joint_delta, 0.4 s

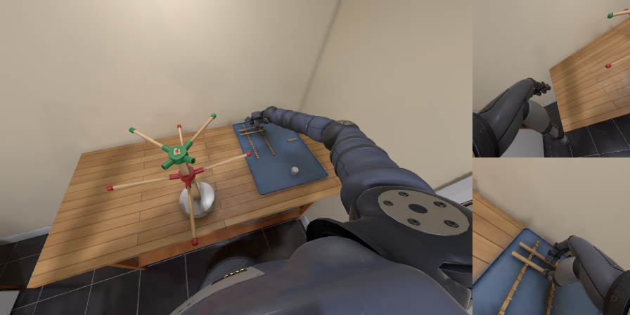R joints 62 45 -80 54 52 -29 38, 715 -422 63, 15 -2 -99, 98 -16 15, 17, tips 15 31 125, 24 63 125, 6 63 125, -10 40 66, -22 39 60. L joints 75 106 -51 127 93 -73 26, 380 419 394, 0 0 -100, -100 0 0, 96, tips 15 12 123, 21 -106 124, 4 -106 125, -13 -107 122, -28 -104 102. Torso joints 762. Base. Camera 119 -32 667, 56 -26 -78, -42 -91 0

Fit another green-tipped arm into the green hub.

R484472501450509529483500t500500500r500500500l501500499 L500499500499499500500500 B500500500
